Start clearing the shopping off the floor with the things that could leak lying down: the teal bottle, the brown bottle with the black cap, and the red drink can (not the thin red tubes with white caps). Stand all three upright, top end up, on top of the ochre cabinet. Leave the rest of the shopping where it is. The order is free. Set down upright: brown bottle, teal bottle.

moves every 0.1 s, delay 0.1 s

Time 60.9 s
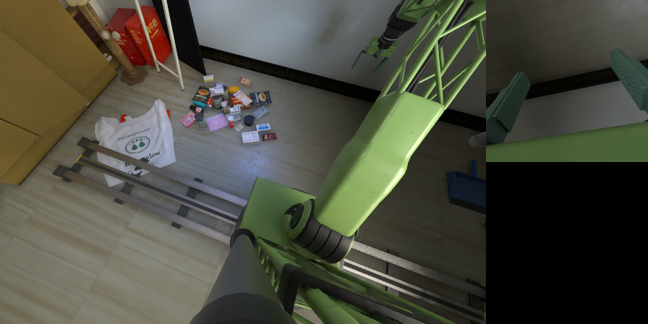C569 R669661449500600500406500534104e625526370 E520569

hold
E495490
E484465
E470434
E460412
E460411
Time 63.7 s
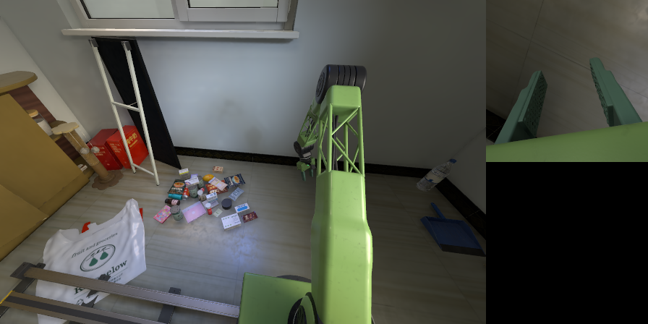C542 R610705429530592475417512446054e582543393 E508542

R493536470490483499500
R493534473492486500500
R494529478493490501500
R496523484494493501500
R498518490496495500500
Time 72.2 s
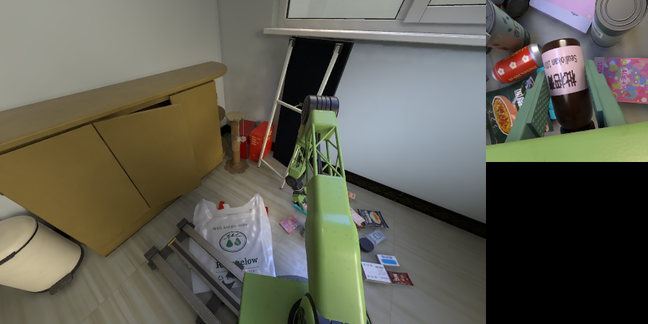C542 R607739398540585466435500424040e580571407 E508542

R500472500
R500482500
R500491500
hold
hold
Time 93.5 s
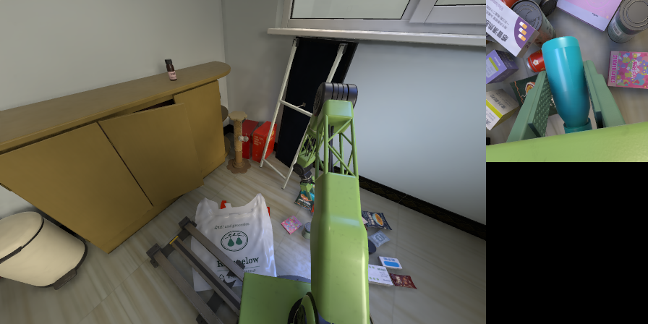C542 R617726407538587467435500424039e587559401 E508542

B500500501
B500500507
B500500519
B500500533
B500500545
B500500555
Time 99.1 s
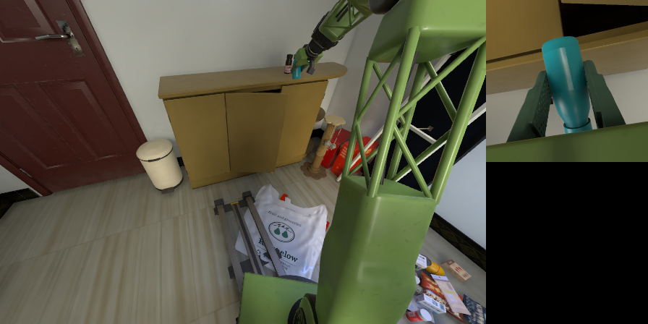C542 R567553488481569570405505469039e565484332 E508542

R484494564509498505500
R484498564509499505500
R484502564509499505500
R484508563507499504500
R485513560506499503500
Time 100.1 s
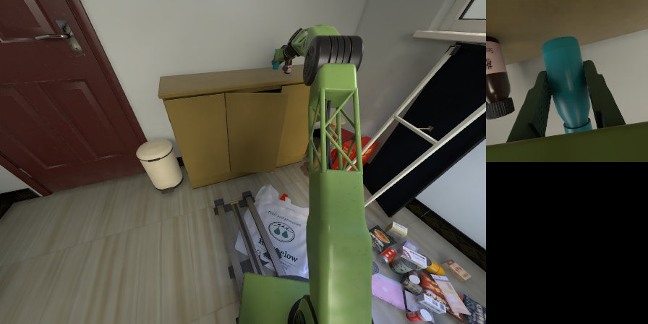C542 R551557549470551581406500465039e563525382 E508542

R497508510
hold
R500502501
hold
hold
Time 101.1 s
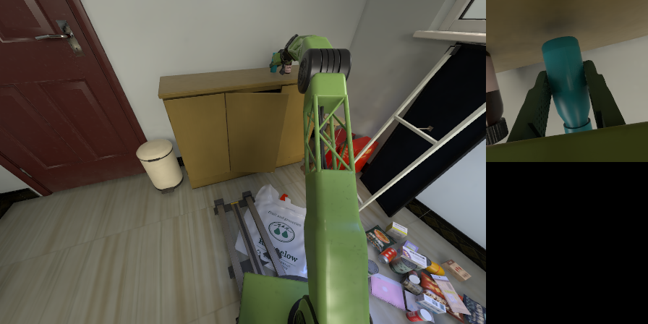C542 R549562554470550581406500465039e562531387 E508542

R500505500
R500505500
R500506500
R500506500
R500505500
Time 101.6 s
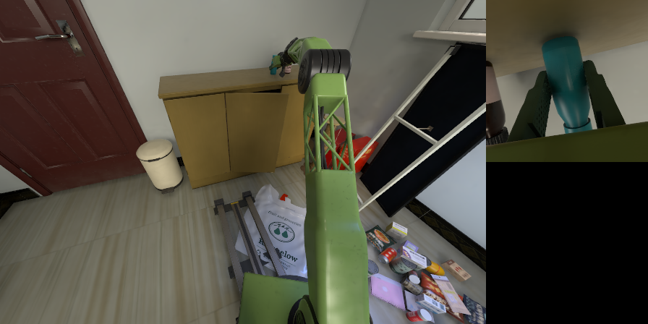C542 R549565554469550581406500465039e562531387 E508542

R500505500
R500500500
hold
hold
hold
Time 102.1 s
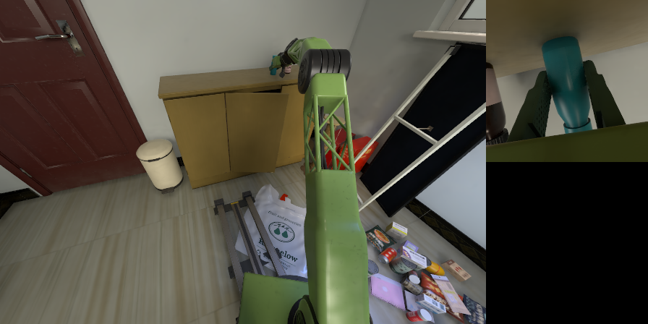C542 R549565554469550581406500465039e562531387 E508542

hold
hold
R500500500500500500533
hold
hold
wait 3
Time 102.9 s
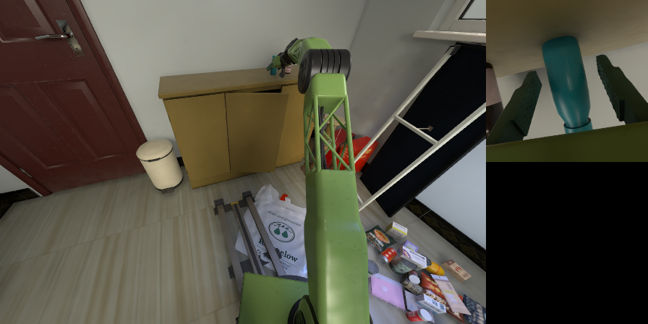C542 R549565554469550581406500465072e562531387 E508542

R501500499
R502499495
R504498489
R507496482
R509494476
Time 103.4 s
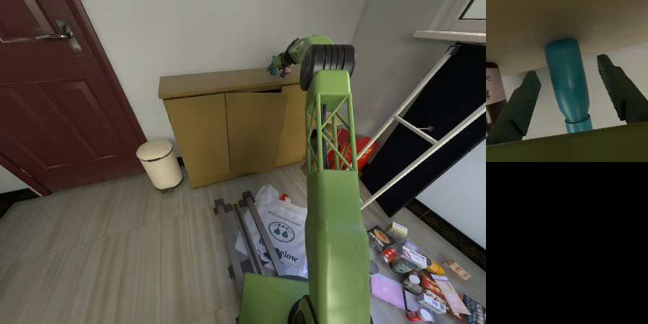C542 R550565550469550581406500465072e563528385 E508542

R511493468
R514492460499500500500
R517490452497501500500
R518492446494502500500
R518494440492502501500
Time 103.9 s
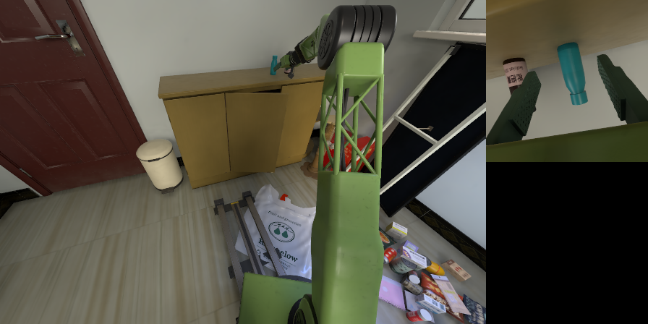C542 R558560529470551580406499466072e566510367 E508542

R517498437491502501500
R516502435490502501500
R514507435489503502500
R511512435488503502500
R507516435487502502500
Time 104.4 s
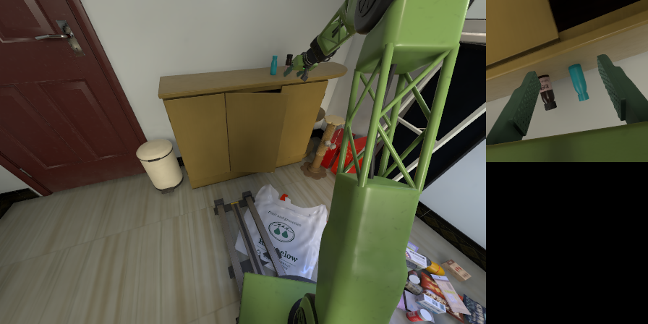C542 R567561494472563572405491472072e568489341 E508542

R505521435486502502500
R502525436486502502500
R499529438486501502500
R497532439485501502492
R495534440484502502500
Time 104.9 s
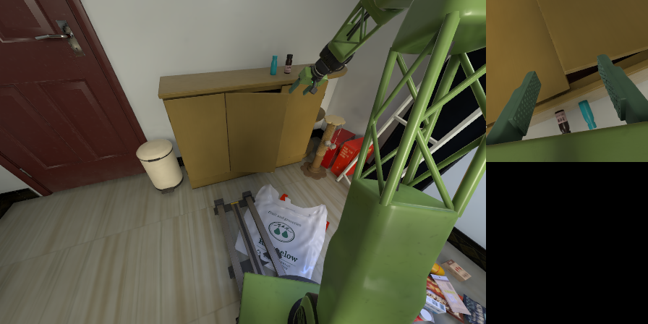C542 R569574458472577557404481479071e567478320 E508542

R493536442484502502500
R491539444484501502500
R490541445483500502500
R488542446483500501500
R487543448483500501500
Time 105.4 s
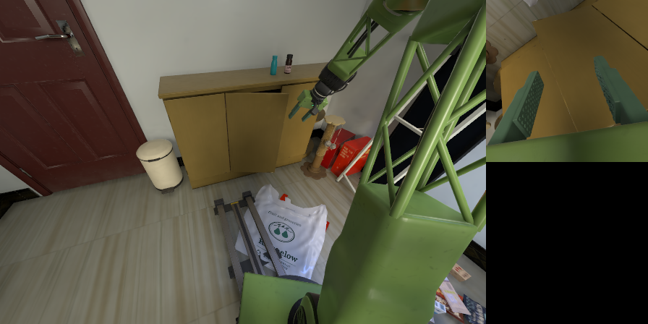C542 R564595426470589533405472488064e566474311 E508542

R486544450482500501500
R486547452482499501500
R485549455481498501500
R485551460481499501500
R487553467482499500500
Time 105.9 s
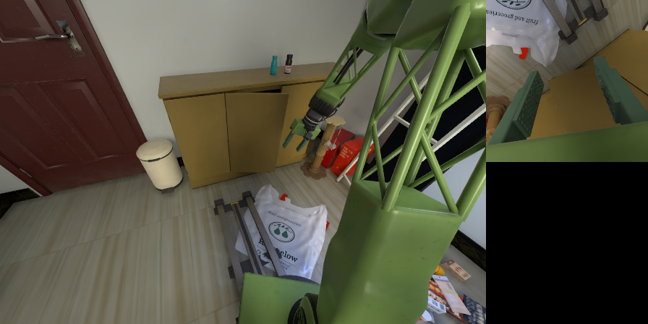C542 R556621400468595503405468497064e565477317 E508542

R491553475483498500500
R495547486486499500500
R498538493489500500500
R499525497493500500500
R500515499496500500500
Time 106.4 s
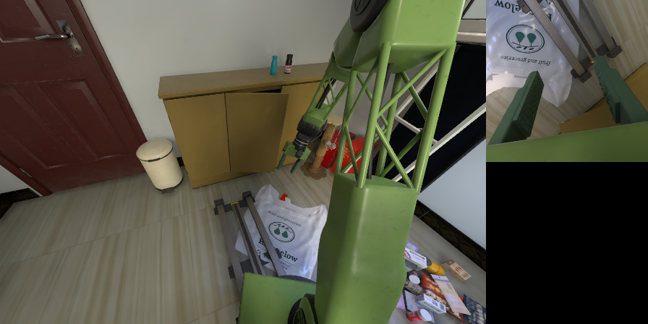C542 R553646390468592478405468504064e566489340 E508542

hold
R501502500
hold
hold
B500500499
B500500493
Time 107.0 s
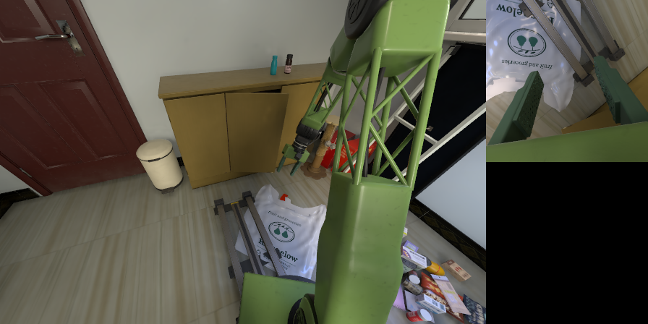C542 R553648390468592476405468505064e566492345 E508542

B500500482
B500500471
B500500461
B500500451
B500500443
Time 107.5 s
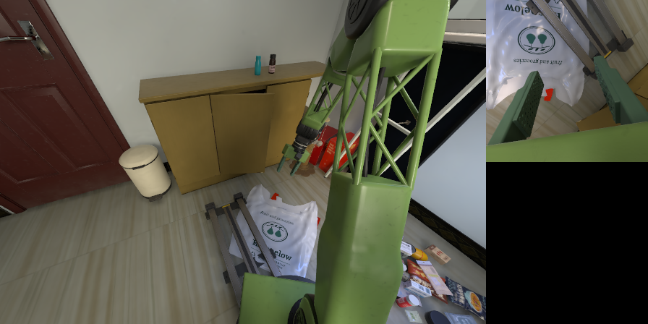C542 R553648390468592476405468505064e564492345 E508542

B500500436
B500500431
B500500427
B500500424
B500500423
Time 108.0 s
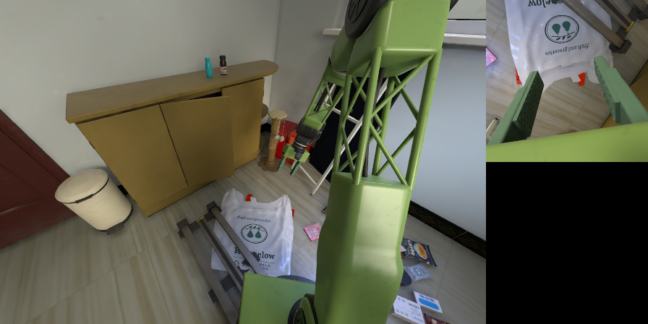C542 R553648390468592476405468505064e563492345 E508542

B500500424
B500500427
B500500431
B500500436
B500500443
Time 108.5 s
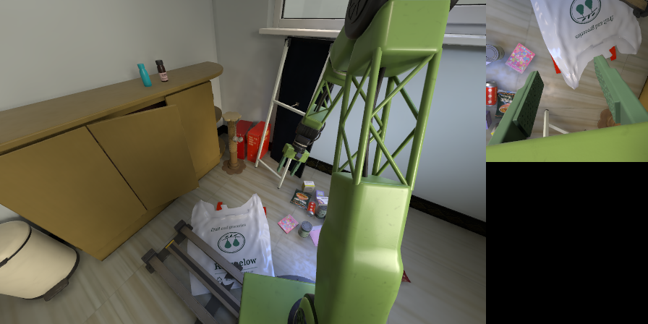C542 R553648390467591476406468505064e563492345 E508542

B500500451
B500500461
B500500471
B500500481
hold
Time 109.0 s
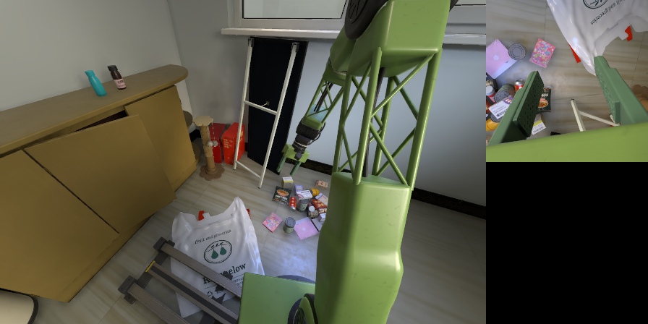C542 R553648390467591476405468505064e565492345 E508542

hold
hold
hold
hold
R503504503499500500500
R506510508498501500500
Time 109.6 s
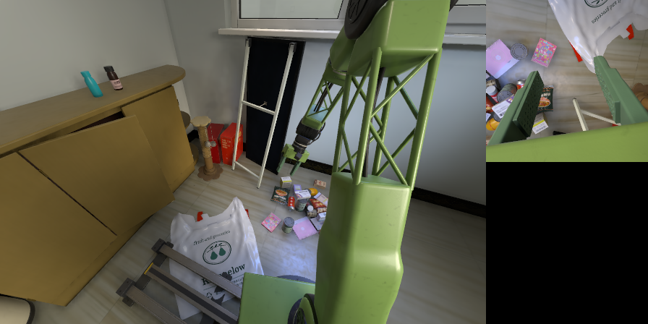C542 R553648390468592476405468505064e566492345 E508542

R510518513497502499500
R514524518496502499500
R518532523494502499500
R521537526492503498500
R523540527491503497500
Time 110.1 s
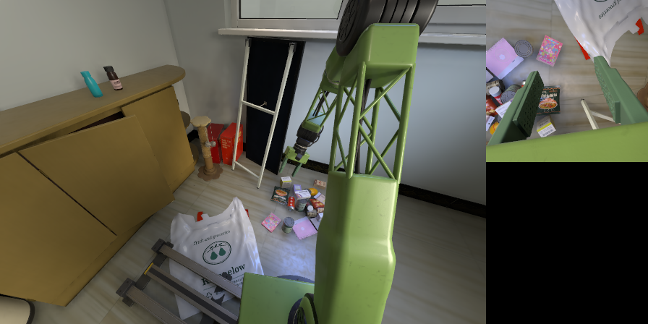C542 R559659398468590470405470510064e571503359 E508542

R523540526492502496500
R523541526492502495500
R523542526492502495500
R522543526492502494500
R522542525492502493500
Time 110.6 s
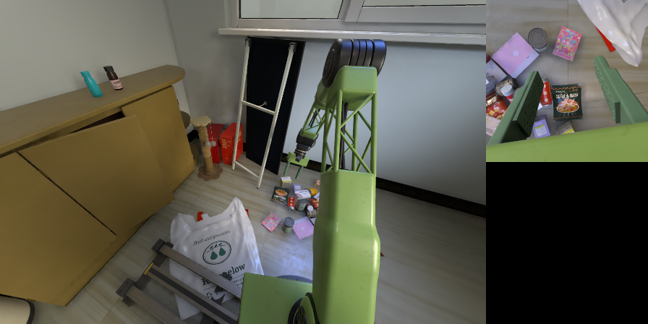C542 R572682413473586457404479519064e579528382 E508542

R522542525493501493500
R522543525493501493500
R522543525494501492500
R522544525495501492500
R520541524497501493500
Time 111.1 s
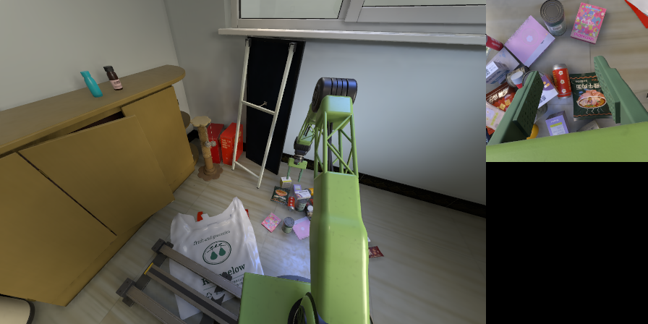C542 R584706427483582445403496524064e584557400 E508542

R517538521498501495500
R514531518499501496500
R511525514500501496500
R507516509
R504510505500500499500
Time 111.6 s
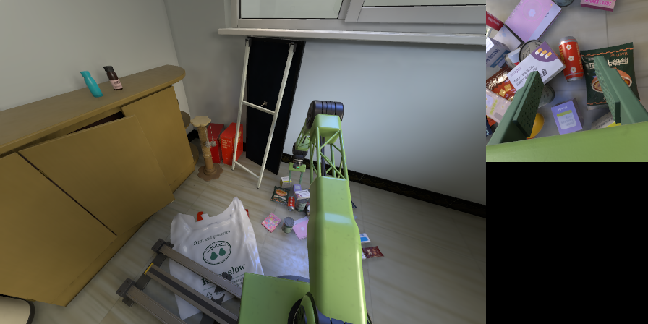C542 R593725438489581442404506526064e587579409 E508542

R502505503
hold
R500499500
hold
R500501500500500500496
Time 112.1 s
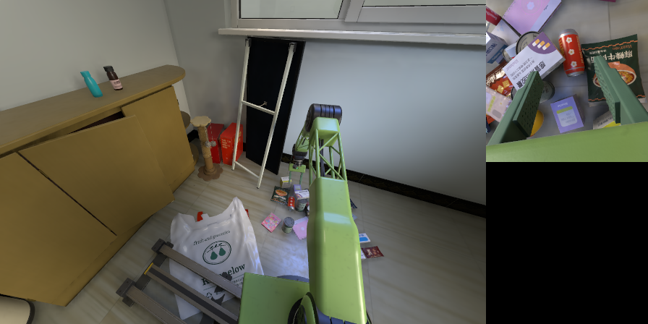C542 R595728439490581442404507526064e588583410 E508542

R502507502
R504515504501500501500
R505526505502501504500
R506535505502501506500
R506540502502501506500
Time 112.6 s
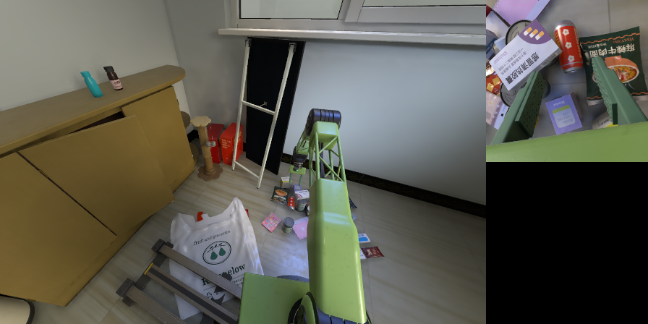C542 R596736441486581443404503527060e590589412 E508542

R504540498502501505500
R501538494
R499534491
R498528490
R498523489
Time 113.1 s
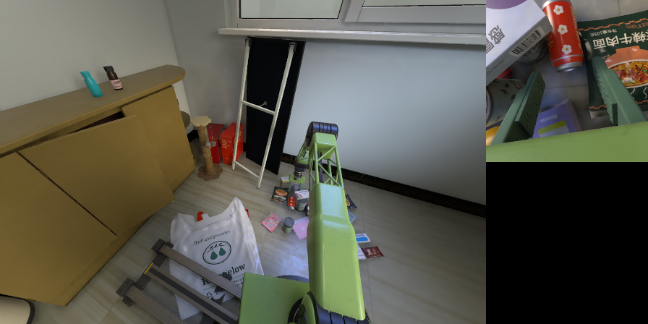C542 R597757439481581444404497528060e595606415 E508542

R497519490
R497515491
R497513492
R498511492
R498510493
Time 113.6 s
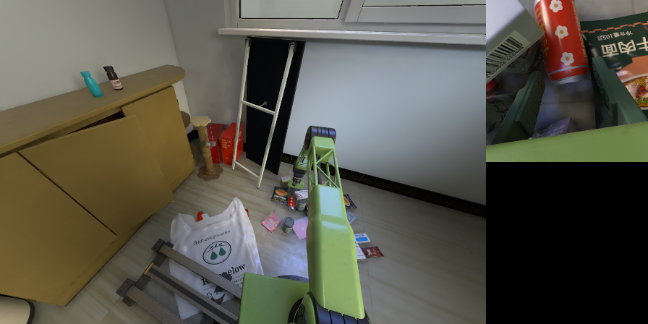C542 R596766433481581445404497528060e595612416 E508542

R498509494
R498507495
R499504497
hold
hold
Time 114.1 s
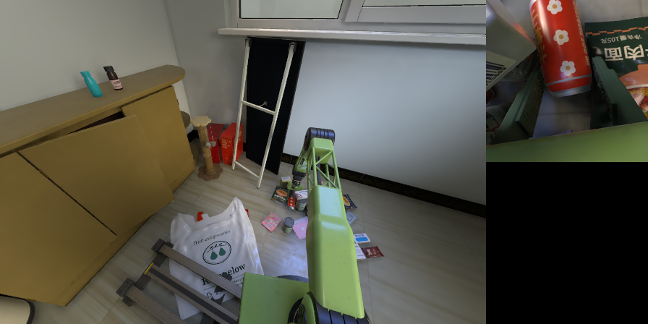C542 R595770431481581445404497528060e595615416 E508542

R500501500500500500479
hold
hold
hold
hold
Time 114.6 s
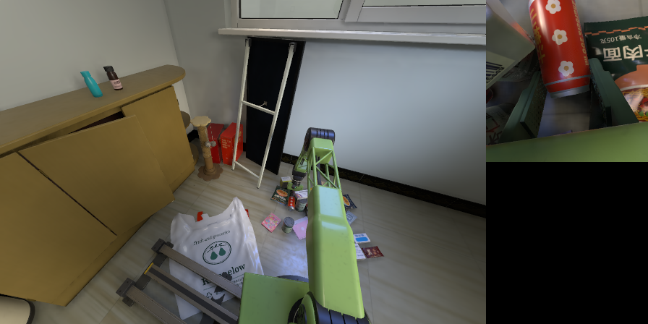C542 R595770431481581445404496528051e595615416 E508542

hold
hold
hold
R499496500
R498491501499499500500
R496485505
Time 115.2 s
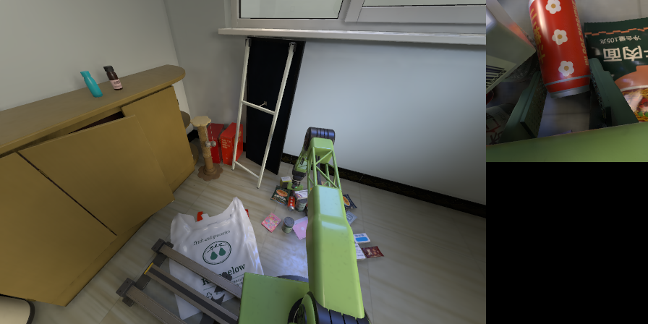C542 R595769431481581445404496528051e595614416 E508542

R494480509
R492474512
R489471514
R487467517
R487464519
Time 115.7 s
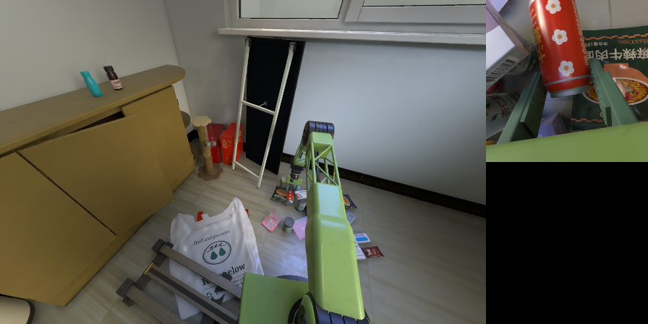C542 R590756437481581444404497527051e591606416 E508542

R486459520
R486454519
R488449515502499500500
R490445508505499500500
R491443499505499500500
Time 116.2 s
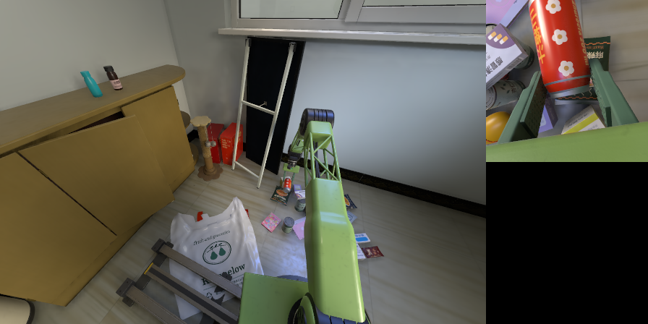C542 R583731446482582446404496526051e583589413 E508542

R491443491504498500500
R491445483504498500500
R491446477503499500500
R490449472503499501500
R490451468503498501500
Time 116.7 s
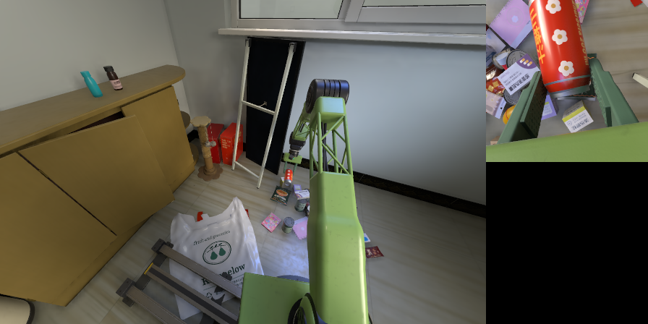C542 R578700438484587454403494523051e578556401 E508542

R490453465502498500500
R489456463502498500500
R488457461502498500500
R488459459502498501500
R488461458502498501500
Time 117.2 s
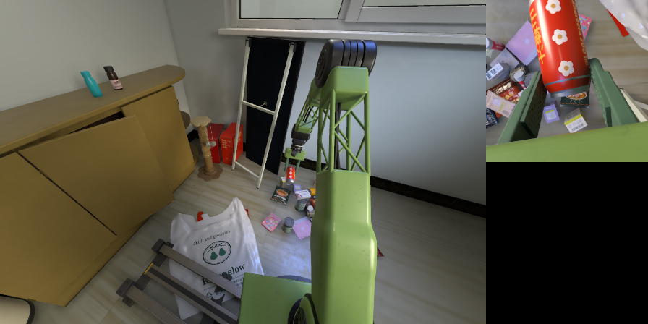C542 R572675418485590459402492519051e573525381 E508542

R487462456502498500500
R486463455502498500500
R487465455501498500500
R488469459501498500500
R490474464501498500500
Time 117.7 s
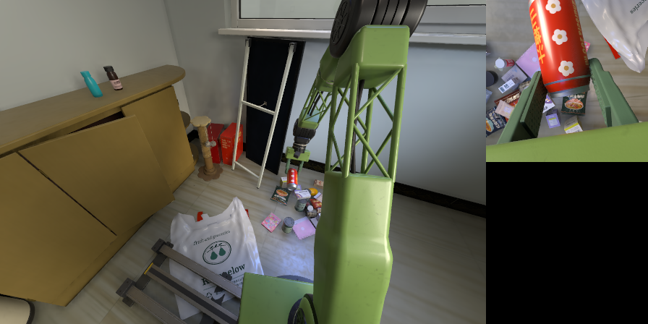C542 R565655393486592463402491515051e567501358 E508542

R493482474
R495489484500499501500
R497495493
hold
R500500500499500500500
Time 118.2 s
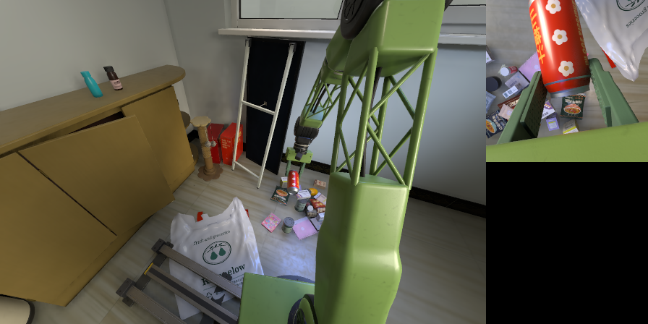C542 R562648383486592464401491513051e564492345 E508542

hold
B500500501
B500500505
B500500514
B500500524
B500500534
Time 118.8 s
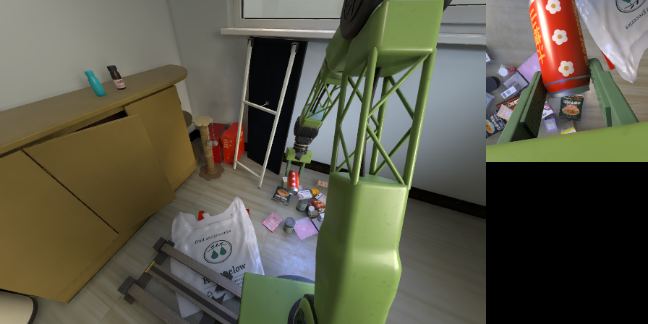C542 R562649383486592464401491513051e564492345 E508542

B500500543
B500500551
B500500558
B500500564
B500500570
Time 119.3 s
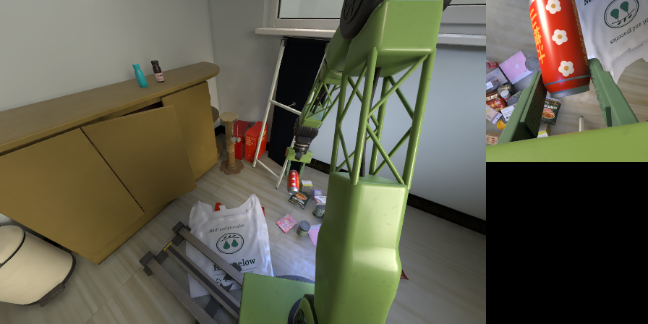C542 R562649383487592464401491513051e564492345 E508542

B500500574
B500500576
B500500578
B500500578
B500500577
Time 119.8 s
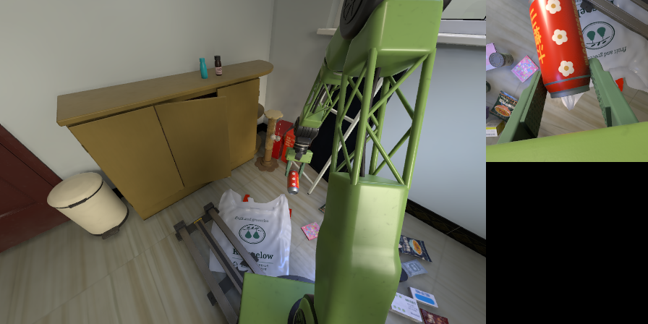C542 R562649383487592464401491513051e564492345 E508542

B500500574
B500500570
B500500566
B500500560
B500500552
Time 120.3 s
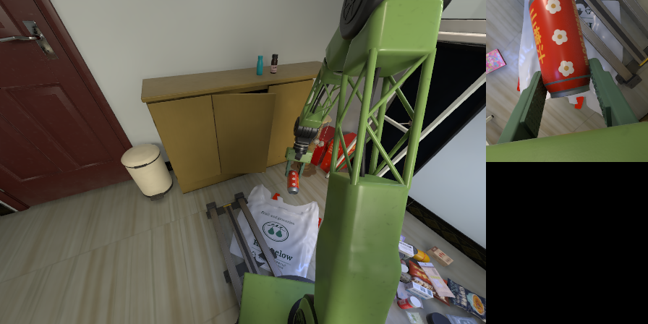C542 R562649383487592464401491513051e564492345 E508542

B500500544
B500500536
B500500527
B500500517
B500500507
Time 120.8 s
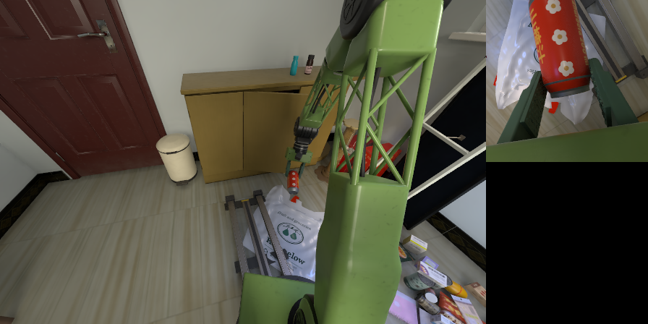C542 R562649383487592464401491513051e564492345 E508542

hold
hold
R500490500
R500478500500500500500
R500463502504500500500
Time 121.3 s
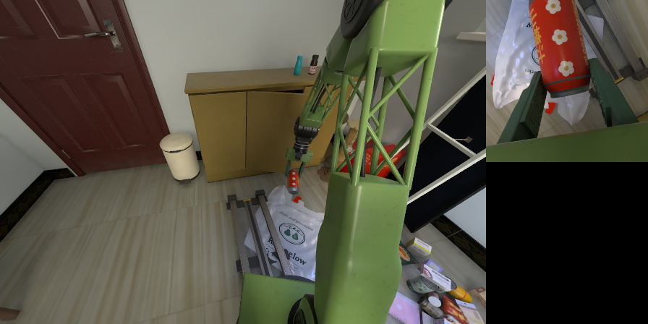C542 R562647383486592464401491513051e564491344 E508542

R500452505509500499500
R501444508513500498500
R501442510515499499500
R501440514516499499500
R502439519516500498500
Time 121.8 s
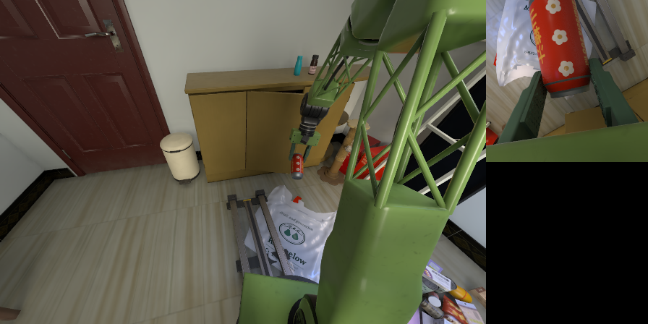C542 R562621386488598482401490510051e561476317 E508542

R502440523517500498500
R502440527517499498500
R502442532517499498500
R502444536516499499500
R502446540516499499500
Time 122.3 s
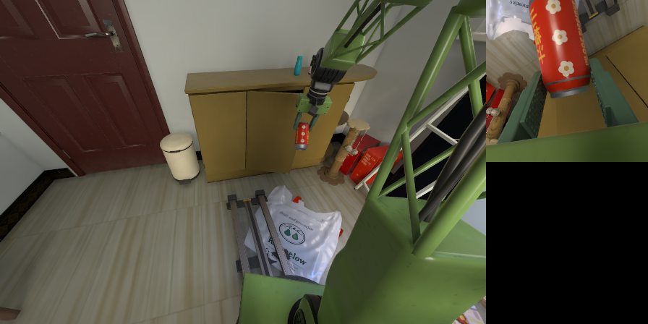C542 R563587400492599514401491506051e558468291 E508542

R503449545516499498500
R503451549515499498500
R503454552514499498500
R502459555513499499500
R502463558513499499500
